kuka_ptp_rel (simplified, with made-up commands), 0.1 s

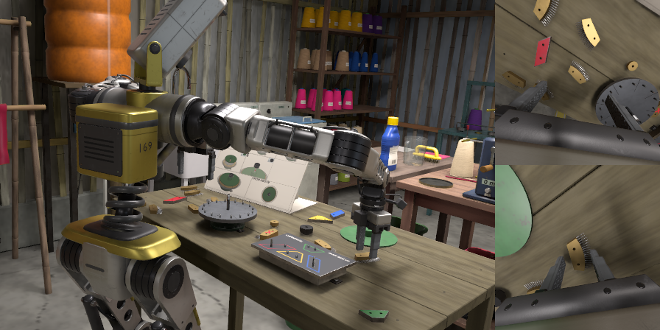R joints 17 87 -38 91 -94 69 41, 342 -520 27, 0 0 -100, -61 -79 0, 48. L joints 96 31 -102 110 -88 80 -102, 391 86 132, 0 0 -100, 0 -100 0, 110. Torso joints 411. Base. Camera -916 -807 534, 86 46 -22, 48 -87 6

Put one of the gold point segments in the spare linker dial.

R: PTP_REL {A1 -0.07, A2 -0.36, A3 -0.11, A4 -0.26, A5 -0.27, A6 -0.18, A7 -0.03}
